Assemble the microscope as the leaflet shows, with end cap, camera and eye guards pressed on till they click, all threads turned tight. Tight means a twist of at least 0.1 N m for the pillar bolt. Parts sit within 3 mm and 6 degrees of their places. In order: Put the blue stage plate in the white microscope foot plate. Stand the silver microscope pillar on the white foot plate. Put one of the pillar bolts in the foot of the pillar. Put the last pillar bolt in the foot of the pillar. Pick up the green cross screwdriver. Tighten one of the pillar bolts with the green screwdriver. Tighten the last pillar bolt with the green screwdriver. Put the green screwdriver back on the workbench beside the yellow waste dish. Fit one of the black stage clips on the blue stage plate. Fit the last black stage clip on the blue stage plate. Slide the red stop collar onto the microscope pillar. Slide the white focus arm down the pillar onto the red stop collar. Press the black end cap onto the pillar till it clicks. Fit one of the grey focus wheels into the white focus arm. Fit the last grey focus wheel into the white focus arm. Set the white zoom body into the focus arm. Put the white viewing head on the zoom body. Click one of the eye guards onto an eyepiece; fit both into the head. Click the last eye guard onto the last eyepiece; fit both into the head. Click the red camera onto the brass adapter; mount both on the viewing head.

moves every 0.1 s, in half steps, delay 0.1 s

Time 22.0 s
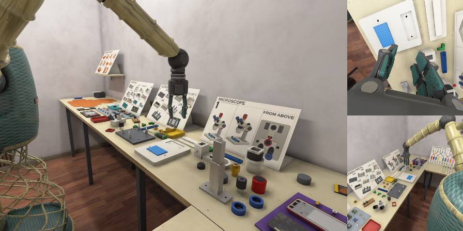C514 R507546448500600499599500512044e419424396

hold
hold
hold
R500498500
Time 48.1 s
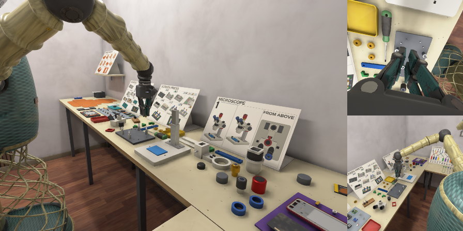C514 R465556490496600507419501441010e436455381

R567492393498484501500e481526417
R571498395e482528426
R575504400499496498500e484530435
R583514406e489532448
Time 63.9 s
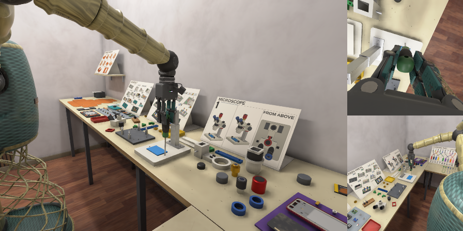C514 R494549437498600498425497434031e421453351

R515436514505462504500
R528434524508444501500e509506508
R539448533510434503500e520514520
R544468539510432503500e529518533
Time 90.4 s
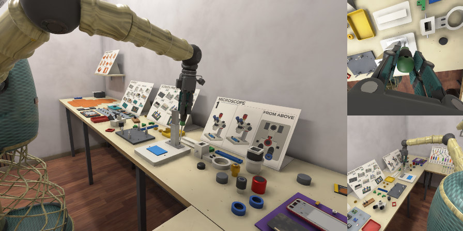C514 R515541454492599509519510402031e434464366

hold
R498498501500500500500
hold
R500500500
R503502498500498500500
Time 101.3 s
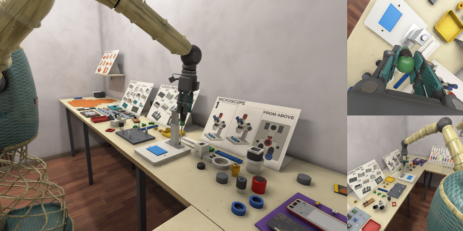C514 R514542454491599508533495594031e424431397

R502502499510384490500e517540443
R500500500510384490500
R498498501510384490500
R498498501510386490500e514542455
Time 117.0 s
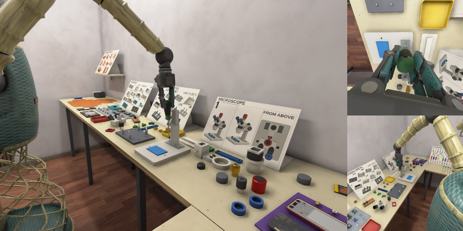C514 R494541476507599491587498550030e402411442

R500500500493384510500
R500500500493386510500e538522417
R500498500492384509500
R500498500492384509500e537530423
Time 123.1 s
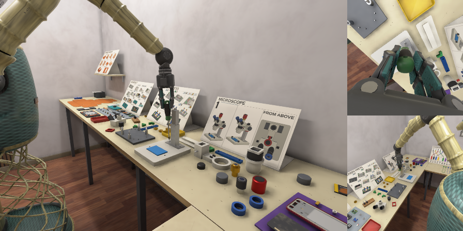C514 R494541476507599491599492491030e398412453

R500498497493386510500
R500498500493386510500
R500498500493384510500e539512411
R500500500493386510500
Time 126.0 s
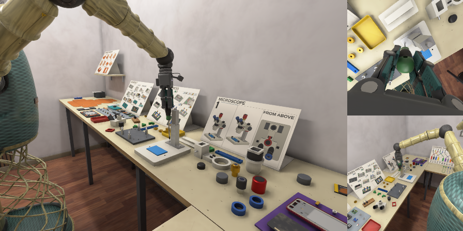C514 R495541476507599491485492401030e431445384

R500502500
R498504501
R498506501
R498508501
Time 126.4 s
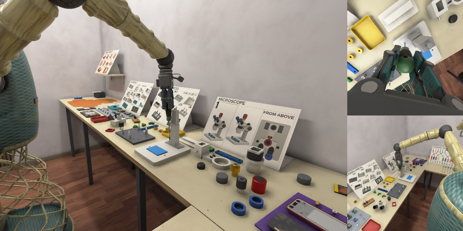C514 R495542476507599491485492402030e431446384

R498508501500506500500
R497504502502542496500e484462532
R497504502504584492500
R497504502506606491500
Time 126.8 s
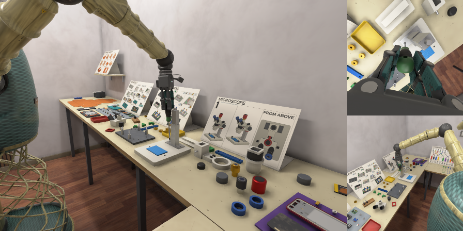C514 R495543476507599490464494407031e430443387

R500504500508610491500
R502504499508612491500e482466536
R502504499508612491500
R500504500507612492500
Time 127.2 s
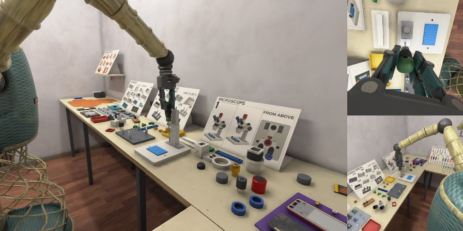C514 R495543476507599491407503463030e426433395

R497504500508616491500e477462549
R497504500508618491500
R497504500508618491500e473464557
R498504501507618492500
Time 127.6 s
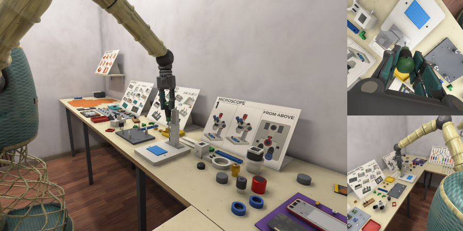C514 R495543476507599492412510547031e420425405

R498506501507618492500
R498506501508618491500e468470574
R497504502507616490500
R498504501506616491500
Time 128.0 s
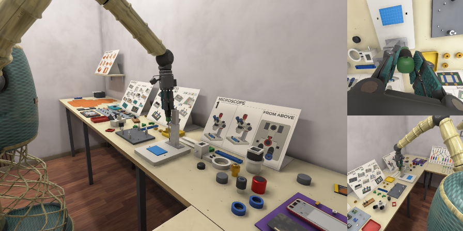C514 R495543476507599492481509598031e413417419

R498506501507618492500e464484586
R498506501506618491500
R498506501506618491500e463492592
R498506501507616492500
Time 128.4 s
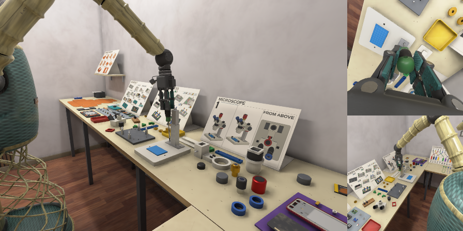C514 R494543476508599493563501577031e405413436

R497506500507618492500
R497506500507618492500
R498506501506616495500e471518591
R498502501505582496500
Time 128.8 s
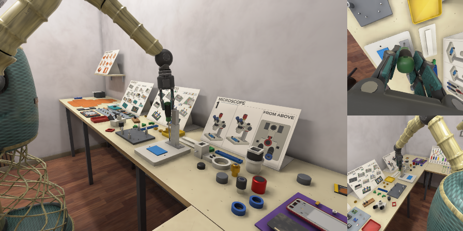C514 R495543476509599492600491500031e398413455

R497500502500530500500
R496494501
R497488500500496503500
R498488501499468506500
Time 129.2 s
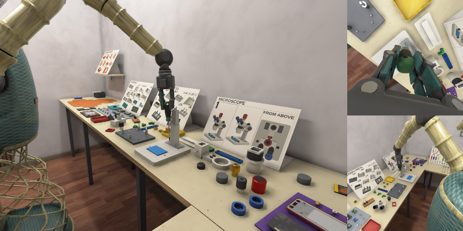C514 R494543476508599491597490477030e395414464

R500492500493422508500e522488436
R500496497492394509500e533488416
R499498498493386510500
R498498501493386510500
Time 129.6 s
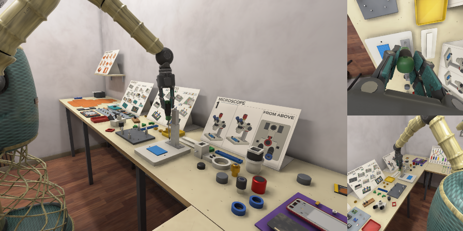C514 R494541476507599491594497535030e398412452

R501498502493384510500
R500498500493384510500e539510409
R500500497493386510500
R502500499492386509500
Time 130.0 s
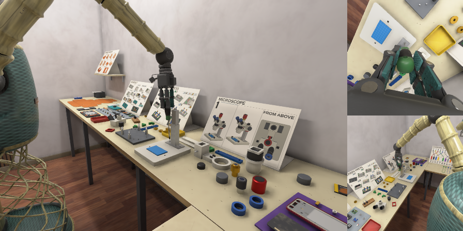C514 R494541476507599491533506594030e406412434

R500498503492386509500e538524420
R500498503493386510500
R500500497493386510500
R502502499493384510500e536536431
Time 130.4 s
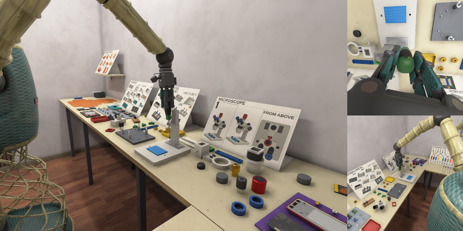C514 R495541476507599491450511586030e414417417

R500500503492384509500
R498498501492386509500e532540442
R498500501492384509500
R500500500493384510500e529544449
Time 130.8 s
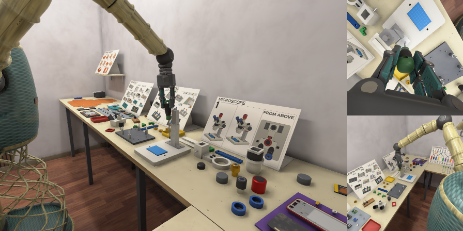C514 R495541476507599491402508517030e420425403

R498500501493388510500
R498498501492390509500e523540461
R498500501492392509500
R500500500492390509500
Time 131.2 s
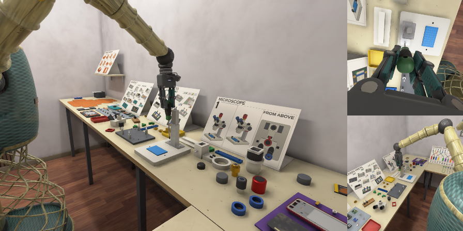C514 R495541476507599491422500438030e426434393

R500500500492392509500e520538470
R498500501495412506500
R498500501498450504500
R498498501498480501500
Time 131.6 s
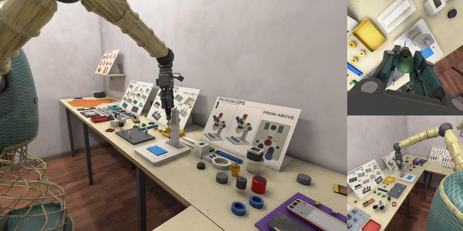C514 R495542476507599491480493402030e430442387

hold
hold
hold
R502502499
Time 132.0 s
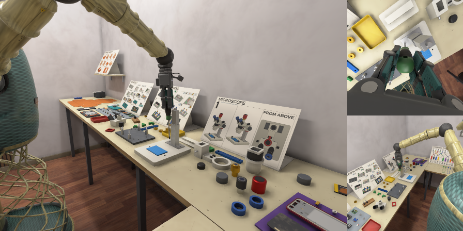C514 R495541476507599491485492401030e430442386

R502502499
R499502498
R499502498
R500504500
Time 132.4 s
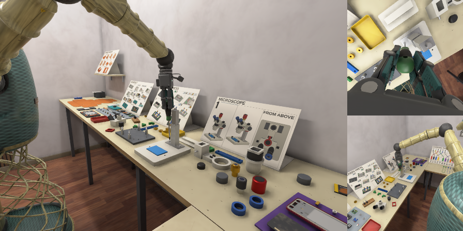C514 R495542476507599491485492401030e430442386

R500506500
R498508501
R498508501500508500500
R497504502502544496500
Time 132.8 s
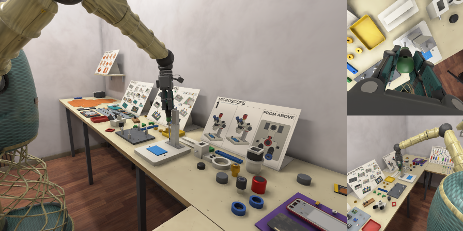C514 R495543476507599491484492402030e430443386

R498504504505584494500e491478524
R498504504507604492500
R500504500508612491500e485468531
R500504500508612491500
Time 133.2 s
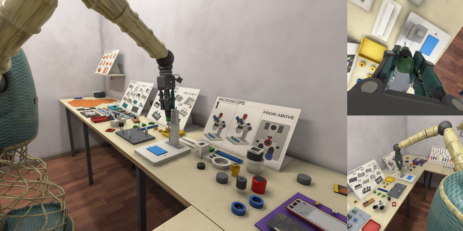C514 R495543476507599490430498428030e428438391

R499504498508612491500e480466537
R499504498507614490500
R497504500506614491500e477464547
R497504500507614492500
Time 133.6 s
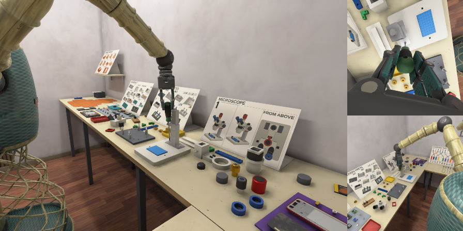C514 R495543476507599491400507505031e424430398

R498504501508614491500
R497504500508616491500
R498504501508618491500e468466568
R498504501507618492500
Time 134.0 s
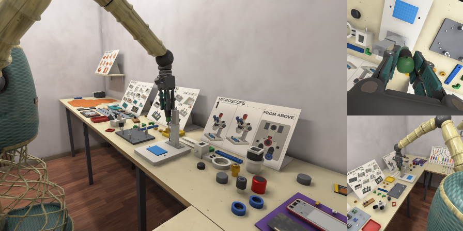C514 R495543476507599492439511579031e417421410

R498504501507616492500e467472579
R498504501506618491500
R498506501506618491500e464480589
R498506501506618491500
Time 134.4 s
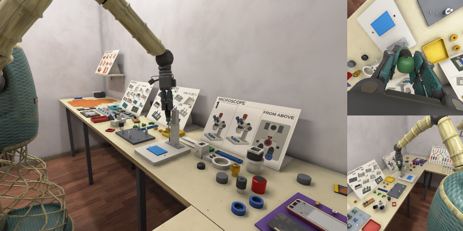C514 R494543476507599493523506597031e410415426

R498506501506618491500
R498506501507618492500e466498592
R498506501505616494500
R499506498505618494500
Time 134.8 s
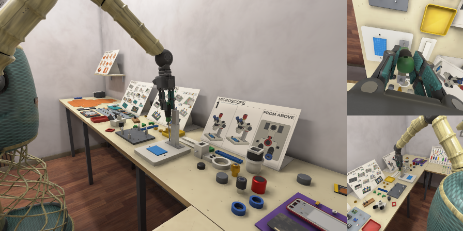C514 R495543477508599492589496545031e402412444

R497506500507618492500e471514589
R497504502506588495500
R497500500
R497494500500504503500
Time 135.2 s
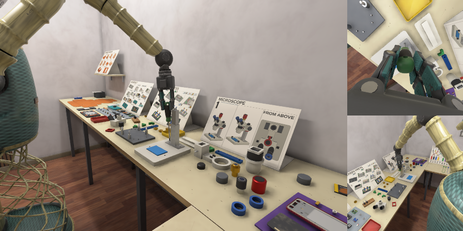C514 R495543476508599491596490476031e396414461

R497490500
R498488501498472504500
R498492501495426506500
R499496498492394509500
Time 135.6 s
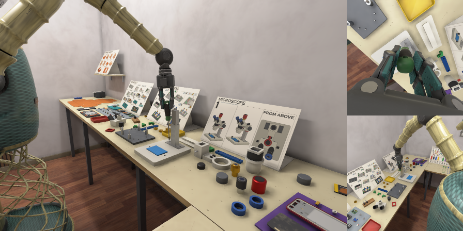C514 R494542477507599491599492491030e396413460

R500496497493386510500e535494412
R500496500493386510500
R500498500493384510500e538504410
R500500500492384509500e539510411
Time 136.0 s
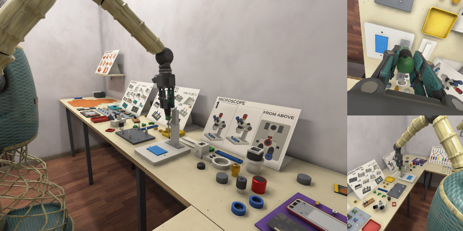C514 R494541476507599491572501569030e402412443

R502500499492384509500
R500498500493386510500
R500498500493386510500e539526419
R500500500492384509500
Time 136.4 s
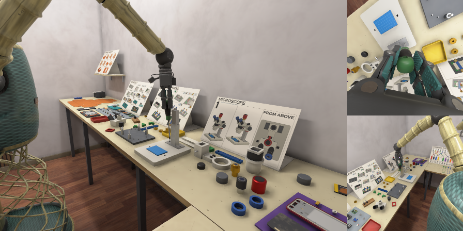C514 R494541476507599492493509599030e410415425

R500500500492386509500e536534428
R500500503492386509500
R500498500492386509500e534540435
R500500500493384510500
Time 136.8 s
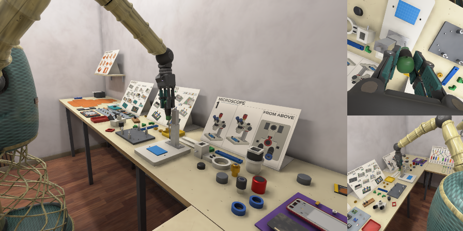C514 R495541476507599491420511559030e417421409

R500500500493384510500
R501500502492386509500e527542453
R498500501492388509500
R498500501492390509500
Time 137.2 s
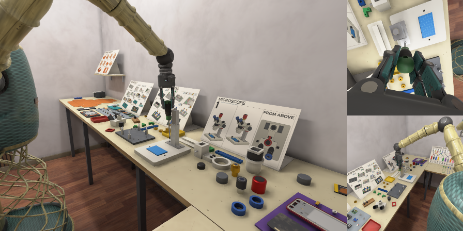C514 R495541476507599491403505477030e424430397

R498500501492390509500e524540465
R498500501492390509500
R500500500493392510500
R500498503493408508500e516532478
